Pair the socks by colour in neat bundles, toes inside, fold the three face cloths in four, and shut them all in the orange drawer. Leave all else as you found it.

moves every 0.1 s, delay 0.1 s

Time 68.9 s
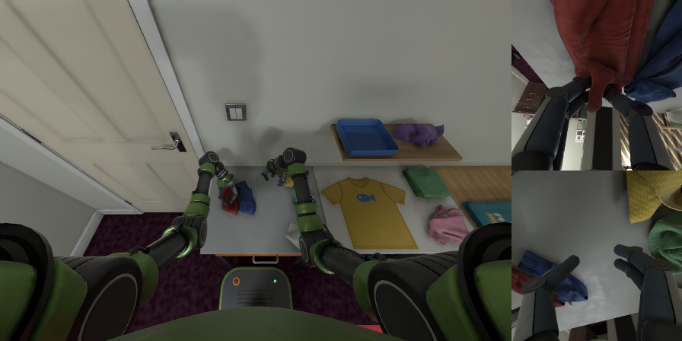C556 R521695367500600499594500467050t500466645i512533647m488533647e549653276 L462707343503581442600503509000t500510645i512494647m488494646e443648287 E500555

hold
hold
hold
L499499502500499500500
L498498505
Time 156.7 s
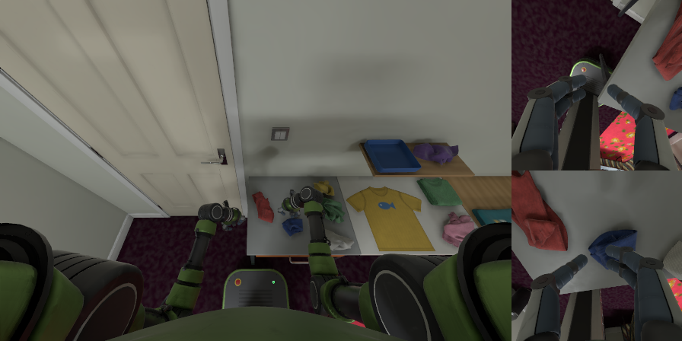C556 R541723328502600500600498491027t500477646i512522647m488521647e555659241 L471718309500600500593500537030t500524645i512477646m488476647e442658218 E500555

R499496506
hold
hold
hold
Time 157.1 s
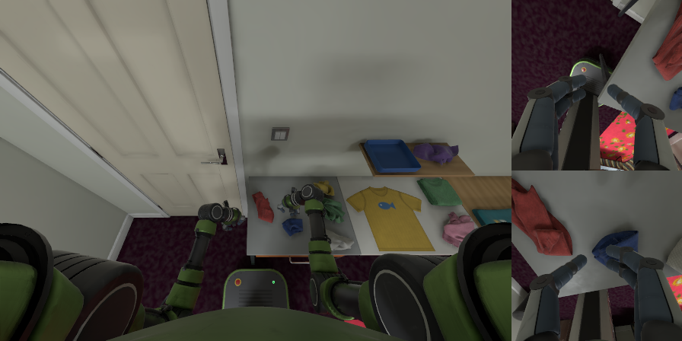C556 R541722330500600500599500486028t500477645i512522647m488521647e555659241 L471718309500600500593500537030t500524645i512477646m488476647e442658218 E500555

R500499499
hold
Re500504500 Le500504500
Re500508500 L500499499e500508500
R500499499e500513500 Le500513500
Re500516500 L500498499e500516500
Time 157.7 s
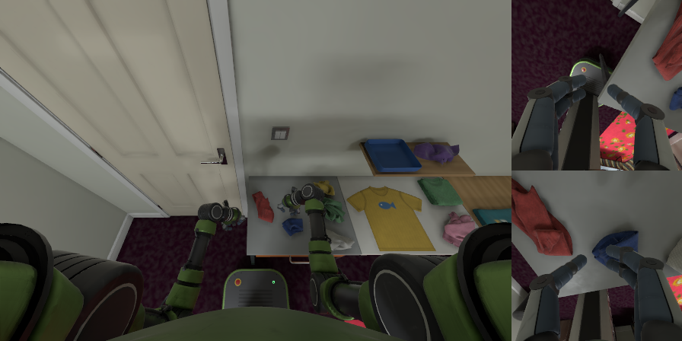C555 R542722333500600500599500484028t500477645i512522647m488521647e554661244 L471717313500600500594500535030t500524645i512477646m488476647e440659222 E500555

Re500519500 Le500519500
R500498499e500522500 Le500522501
Re500524501 Le500525502
Re500526502 Le500527502
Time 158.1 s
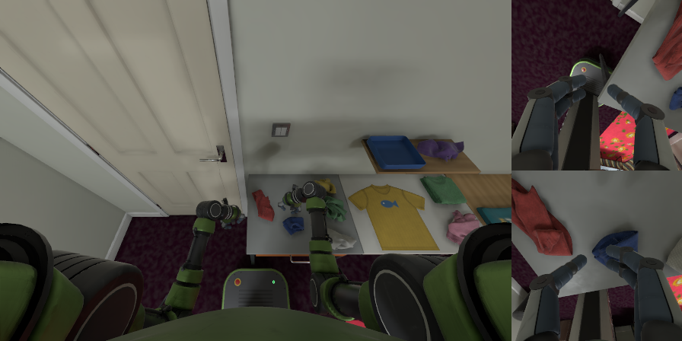C556 R545716337500600500599500485028t500477645i512522647m488521647e558660248 L475712317500600500594500535030t500524645i512477646m488476647e444658226 E500555

Re500527503 Le501528503
Re500528503 Le501528504
Re500528504 Le501529505
Re500528505 Le501529505
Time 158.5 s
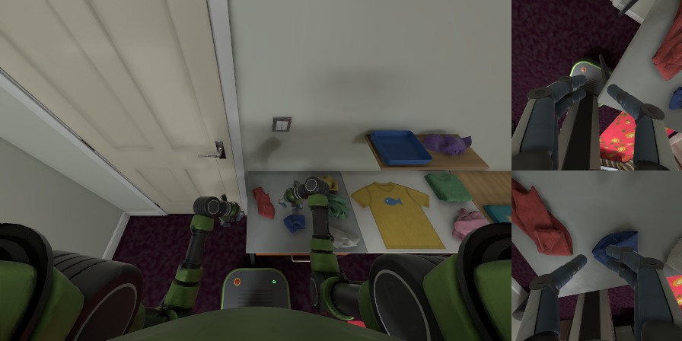C555 R544704336500600500599500483028t500477645i512522647m488521647e556659248 L474700317500600500594500534030t500524645i512477646m488476647e442657228 E500555

Re500528506 Le501529506
R500500499e500527506 Le501528507
Re500524506 Le501526507
Re500521506 L500500499e501523507
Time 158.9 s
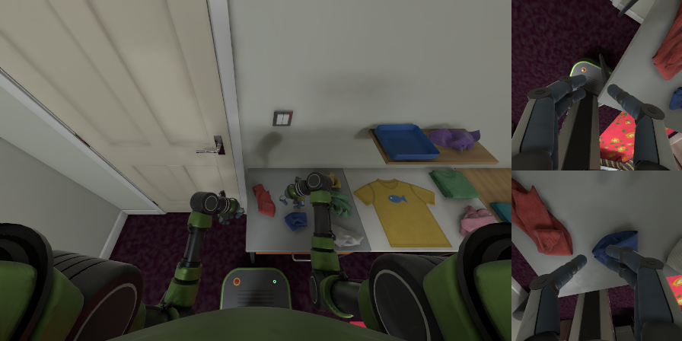C555 R544693337500600500599500484028t500477645i512522647m488521647e557655250 L474689318500600500594500535030t500524645i512477646m488476647e443653229 E500555

Re500518506 Le501519506
R500500499e500515505 Le501516505
Re500511504 L499501499
hold
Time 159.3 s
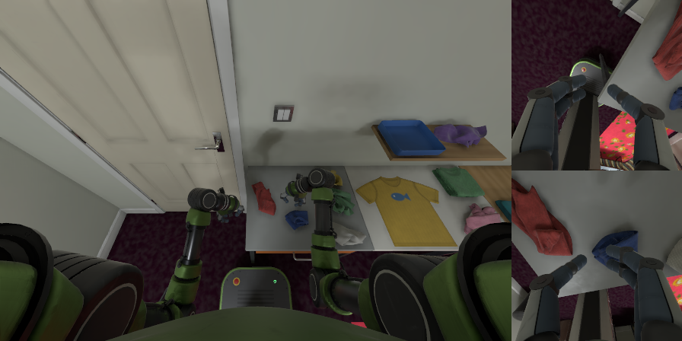C554 R540689339500600500599500483028t500477645i512522647m488521647e552658253 L470685320500600500594500534030t500524645i512477646m488476647e439657234 E500555

hold
L500500499
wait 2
R494502504500503500500 L496499504
R488504510500506500500 L491498508
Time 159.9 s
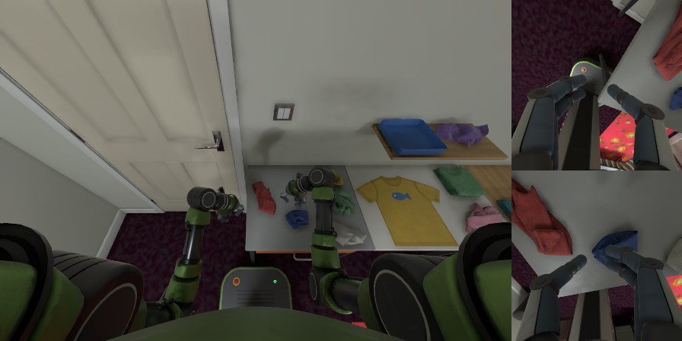C554 R540688339500600500598500483028t500477645i512522647m488521647e552657254 L469684320500600500594500534030t500524645i512477646m488476647e439657234 E500555

R480506517500510500500 L484497514500499500500
R475507522500515500500 L480496518
R470508526500518500500 L476496522
R467509529501520500500 L473495524501499501500
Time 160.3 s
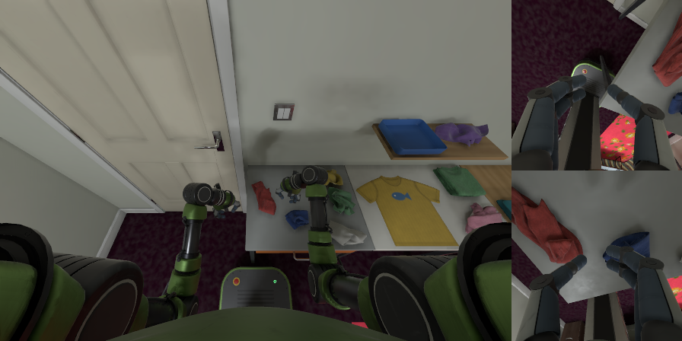C554 R533690346501600499595499469028t500477645i512522647m488521647e551657257 L464683326500600499594500535030t500524645i512477646m488476647e441657239 E500555

R464509531501521501500 L472495525
R463510531501521501500 L471494526501499501500
R463510531501522501500 L471494527500499500500
R463510531501522500500 L470494527500499500500
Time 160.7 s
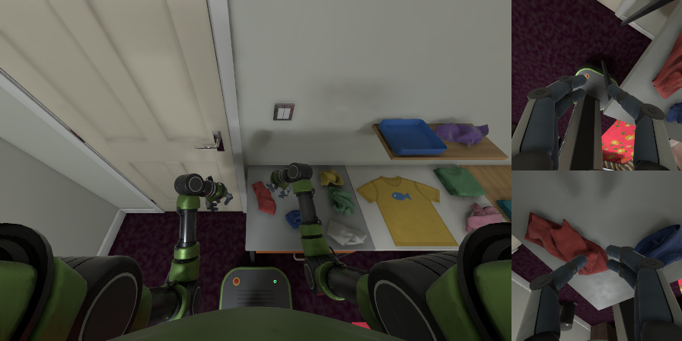C554 R523693355500600499587499450028t500477645i512522647m488521647e550656262 L456681333500600500593500536030t500524645i512477646m488476647e441657245 E500555

R464510531501522500500 L470495527500498500500
R465511530501521500500 L469494527
R468513527501520501500 L467494527
R472515524501518501500 L465494526
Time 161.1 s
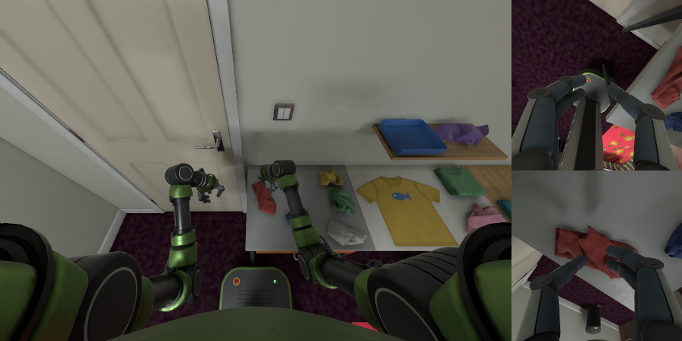C554 R510697366500600499570499428028t500477645i512522647m488521647e545654271 L445679343500600500593500538030t500524645i512477646m488476647e440657258 E500555

R478518520501516501500 L462494526
R482520516501514500500 L460494526
R486521512501512500500 L461493524
R489520510501511500500 L463494522
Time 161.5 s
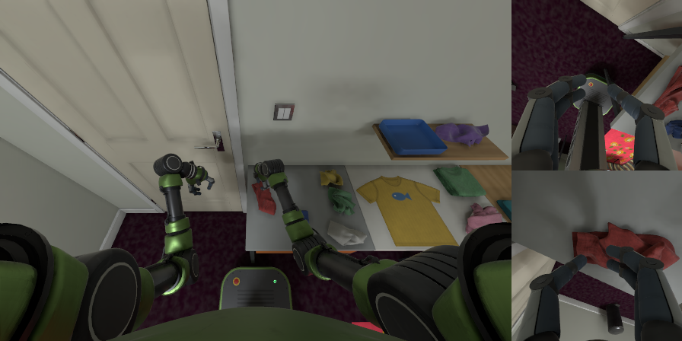C555 R505706369500600499559500419028t500477645i512522647m488521647e545655273 L435681348500600500592500538030t500524645i512477646m488476647e439658262 E500555

R492517507501509500500 L468495518
R494514505501507500500 L475496515
L485497509
R499504501
